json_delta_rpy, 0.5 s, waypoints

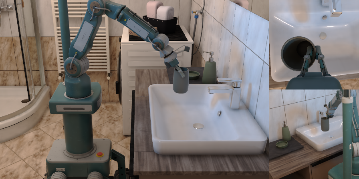R 586 -165 212, 57 -9 -81, -3 -100 9, 6. Base. Camera 346 -1703 787, 0 92 -39, 100 0 -1

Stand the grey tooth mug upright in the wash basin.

{"arm": {"position": {"x": 56.4, "y": -111.6, "z": -115.1}, "rotation": {"roll": 0.2, "pitch": 0.0, "yaw": -13.0}, "grip": 0.00}, "base": {"forward": -0.1, "left": -0.2, "turn_left": 0.0}}
